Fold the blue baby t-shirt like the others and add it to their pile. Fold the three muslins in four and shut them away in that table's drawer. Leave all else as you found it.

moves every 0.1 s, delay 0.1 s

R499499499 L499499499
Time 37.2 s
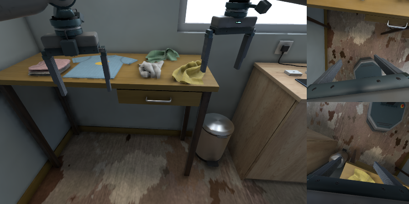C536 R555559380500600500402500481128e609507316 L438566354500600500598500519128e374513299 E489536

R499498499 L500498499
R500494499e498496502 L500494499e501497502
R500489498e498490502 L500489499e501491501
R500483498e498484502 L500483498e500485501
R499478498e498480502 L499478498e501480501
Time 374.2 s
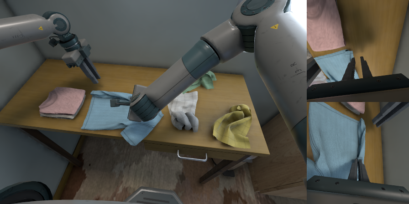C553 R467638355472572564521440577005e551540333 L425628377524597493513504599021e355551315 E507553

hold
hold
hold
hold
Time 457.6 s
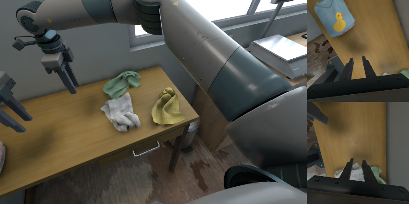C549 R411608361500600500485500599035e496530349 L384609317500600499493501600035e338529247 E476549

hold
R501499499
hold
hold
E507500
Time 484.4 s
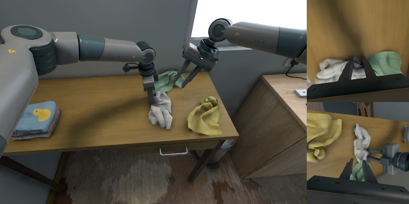C549 R520618378456590497412457519036e614551324 L489645378509600500489501599035e415550334 E495549

hold
hold
hold
L499500498500500500494
hold
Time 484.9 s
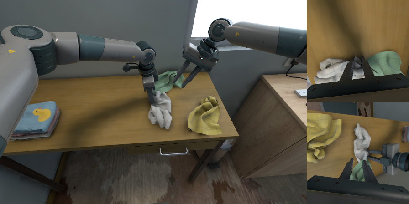C549 R520618378456590497412457519036e614551324 L489645378509600500489501599029e415550334 E495549

hold
hold
L499499499500500500492
hold
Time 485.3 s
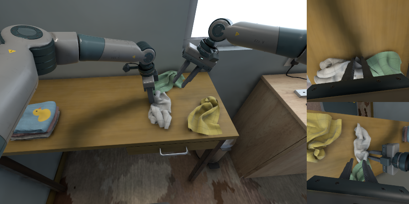C549 R520618378456590497412457519036e614551324 L489645378509600500489501599016e415550334 E495549

hold
hold
L499499499500500500496
hold
hold
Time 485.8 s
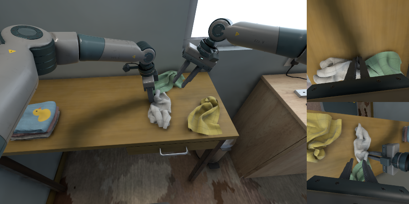C549 R520617378456590497412457519036e614551324 L489645378509600500489501599012e415550334 E495549

hold
L499500499500500500494
L499500499500500500494
hold
hold
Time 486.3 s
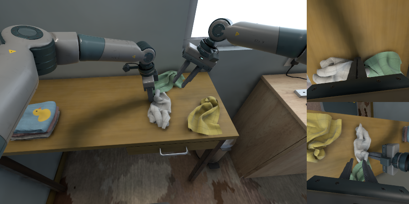C549 R520617378456590497412457519036e614551324 L489645378509600500489501599003e415550334 E495549

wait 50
L497497498500500498500
L495494497501500497500
L490491497501500495495
L488489496501500494500
L484489496500500493500
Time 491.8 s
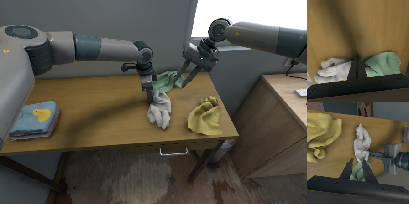C549 R520618378456590497412457519036e614551324 L487644377511599500489501599002e411550333 E495549

L483490495500500493500
L481491495500500493500
L480492495501500494500
L479493495501500494500
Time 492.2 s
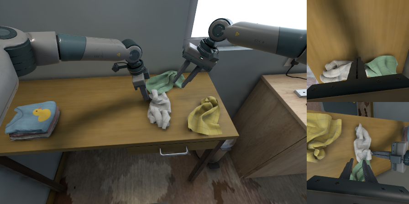C549 R520617378456590497412457519036e614551324 L482641376519598501489501599002e401549331 E495549

L478494495500500494500
L477494495500500494500
L476495495500500494500
L476495495500500494500
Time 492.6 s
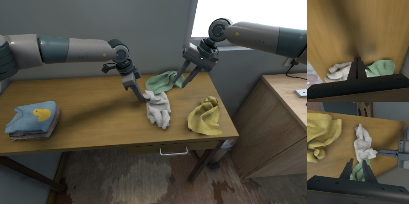C549 R520617378456590497412457519036e614551324 L475639375526597501489502599002e390550327 E495549

Re497502502 L476497495500500494500e474504487
L479498496500500495500e477504488
L483498497
L489499497
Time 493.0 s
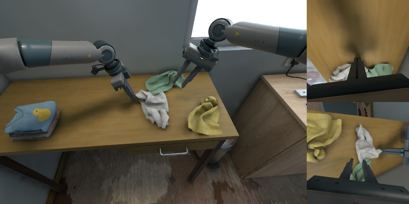C549 R520617378456590497412457519036e614551324 L467638374533594502489502599002e380551322 E495549

L495499498500500499500
hold
hold
hold
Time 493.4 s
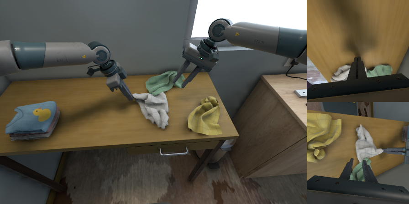C549 R520618378456590497412457519036e614551324 L464638373534594502489502599002e377552321 E495549

R499498497498503501500 L497491497501500499500
R498496496496506503503 L495482495501500497500
R498495493494509504500 L492471493501500494500
R497493491493512506500 L490464490500500492500
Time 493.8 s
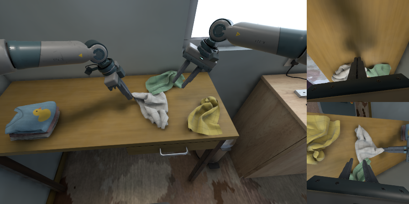C549 R520617377454589496413456524039e615551323 L464634373536593502489502599002e375551319 E495549

R496492490491515507500 L488456488500500490500
R495491489489517508500 L487449487501500489500
R495491487487518509500 L487445486501500488500
R494491486486518510503e511506490 L488444485501501487500e472489475
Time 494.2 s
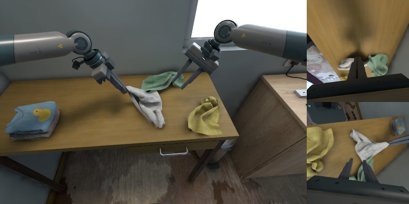C549 R519615374446584495423453544039e618553321 L460619369547588504489502599002e366548313 E495549

R493491486486517510500e511505492 L489444485501501487500e473492475
R492491485485516510503 L490443485501501487500e476493476
R492491485485515511500 L490443484501501487500e477496476
R491491484485515511500 L490443484502502487500e479497477
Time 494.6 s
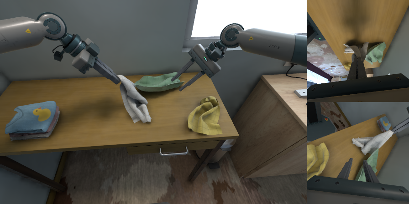C549 R516612370436576494440455566043e623554317 L456600365559580504490502599002e355544303 E495549

R490492484485515511500 L491443484502502487500e481497478
R489492483484515511500 L491443484502501487500e483497479
R489493483484515511500 L492443485501501488500e485495480
R489495484483514511500 L492443485501501488500
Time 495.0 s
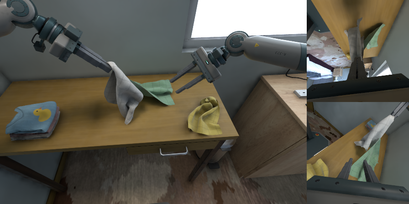C549 R513610364425566493459462583043e627557313 L453581360571571505492501600002e348543295 E495549

R488495484483512511500 L493443484501501488500
R487496484482511512500 L493442485501500488500
R486496483482510512500 L493443485501500489500
R485497484482510512500 L493444485501500489500
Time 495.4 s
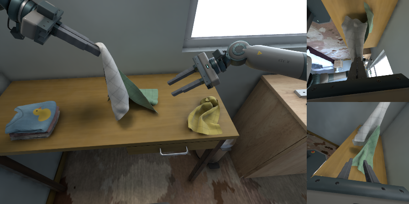C549 R509608359416554492476476594043e630561310 L450561355580560506492500600002e343540288 E495549

R486497485483509511500 L494448486501501490500e494493489
R487498486484508510500 L495453487500501491500
R489498489487507508500 L496461489500500492500
R492499491490506506500 L498470492500500494500
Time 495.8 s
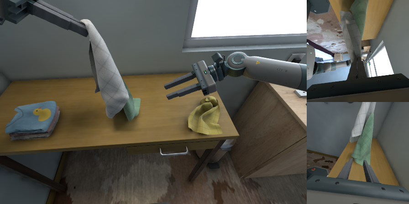C549 R504607355409542492488494599043e631566308 L448544351586551506493501600002e341538284 E495549

R495499494 L499481495
L500490497500500498500
hold
R500499499500500501500
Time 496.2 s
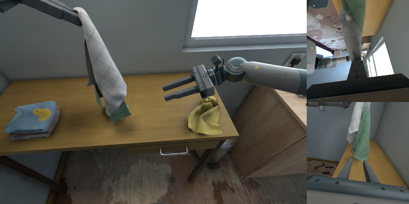C549 R502607353408538493493500600043e632569307 L448538349588547506492501600002e340537282 E495549

hold
hold
hold
hold
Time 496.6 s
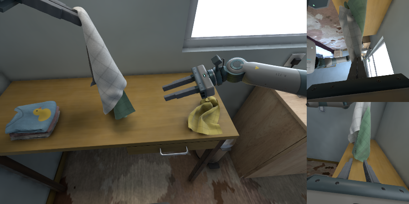C549 R502607353407537493493500600043e632569306 L448538349588547506492501600002e340537282 E495549

hold
hold
hold
hold
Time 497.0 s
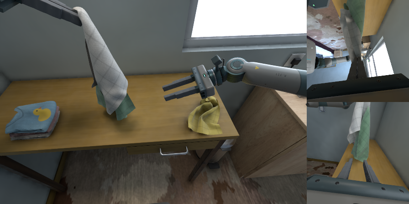C549 R502607353407537493493500600043e632569306 L448538349588547506492501600002e340537282 E495549

hold
hold
hold
hold
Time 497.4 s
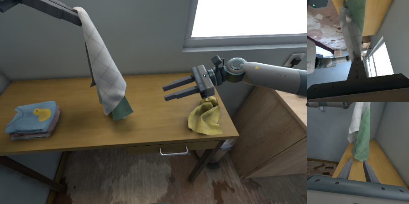C549 R502607353407537493493500600043e632569306 L448538349588547506492501600002e340537282 E495549

hold
hold
hold
hold
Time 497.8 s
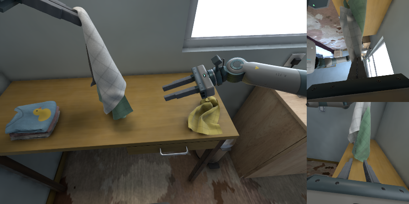C549 R502607353407537493493500600043e632569306 L448538349588547506492501600002e340537282 E495549

hold
hold
hold
hold
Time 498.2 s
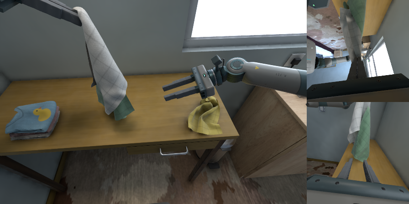C549 R502607353407537493493500600043e632569306 L448538349588547506492501600002e340537282 E495549

hold
R499499499
R494502496
R487506494
R478511491
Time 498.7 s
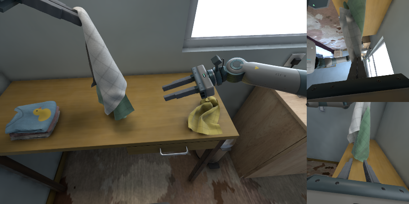C549 R502607353407537493493500600043e631569307 L448538349588547506492501600002e340537282 E495549

R472514489e484505516
R468515488
R466515488500500500497
R465515489
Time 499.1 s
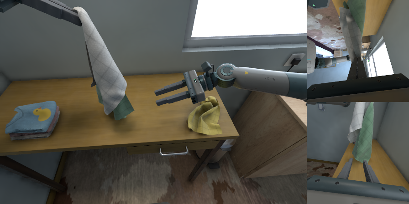C549 R493612350407537493492500600043e627571311 L448538349588547506492501600002e340537282 E495549

R465515490
R465515491
R464515491
R464515492
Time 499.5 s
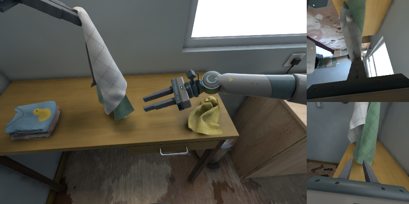C549 R481618347407537493492500600040e619573318 L448538349588547506492501600002e340537282 E495549

R465514493
R470511495
R477508497
R486505498
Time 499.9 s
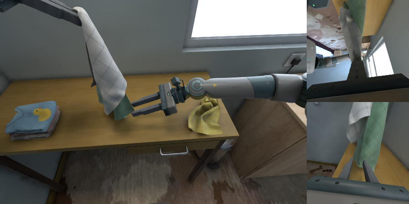C549 R469623344407537493492500600040e610575324 L448538349588547506492501600002e340537282 E495549

hold
hold
hold
hold
hold
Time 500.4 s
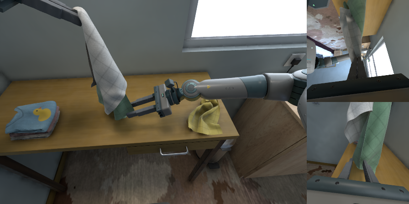C549 R465624344407537493492500600040e606576327 L448538349588547506492501600002e340537282 E495549

R501499498
hold
R502499499
hold
R501499499
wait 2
R500499499500500500480
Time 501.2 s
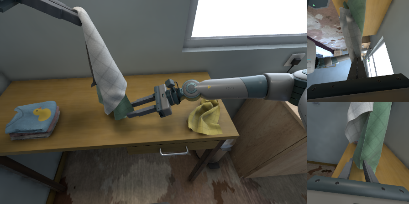C549 R465624344407537493492500600040e607576326 L448538349588547506492501600002e340537282 E495549

hold
hold
hold
R500499499500500500480
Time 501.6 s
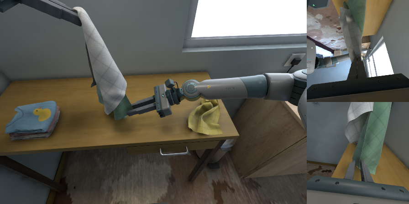C549 R465624344407537493492500600020e607576327 L448538349588547506492501600002e340537282 E495549

hold
R500499500
hold
hold
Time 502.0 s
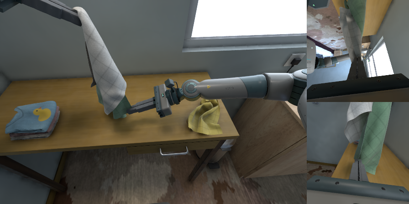C549 R465624344407537493493500600002e606576327 L448538349588547506492501600002e340537282 E495549

hold
hold
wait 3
R501499499
R506499500
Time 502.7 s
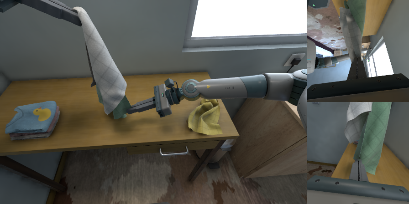C549 R465624344407537493492500600002e606576327 L448538349588547506492501600002e340537282 E495549

R511500502
R518500504
R523500507
R526500508e517507486
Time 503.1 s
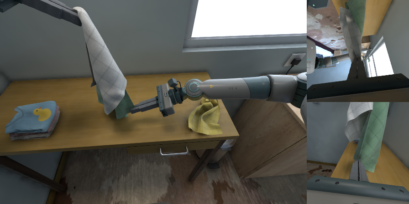C549 R469624346407537493493500600002e609577325 L448538349588547506492501600002e340537282 E495549

R527500508e518504486
R528500508501500499500e517501487
R528499508501500498500
R528499508500500497500 L501499498
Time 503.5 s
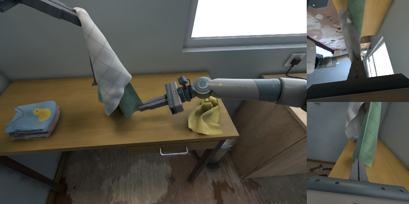C549 R478625349408537493493500600002e615578320 L448538349588547506492501600002e340537282 E495549

R528499508500500497500
R528499507500500497500
R527498507500500496500
R523498506
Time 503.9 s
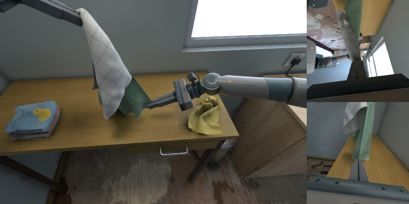C549 R488624352409541493493500600002e620576316 L448538349588547506492501600002e340537282 E495549

R519499505500500497500 L500499499
hold
R506500501
L500497499501500499500
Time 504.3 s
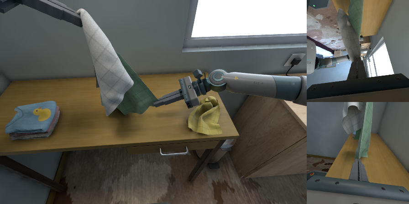C549 R493624353410543493493500600002e624574314 L448538349588547506492501600002e340537282 E495549

hold
hold
hold
hold
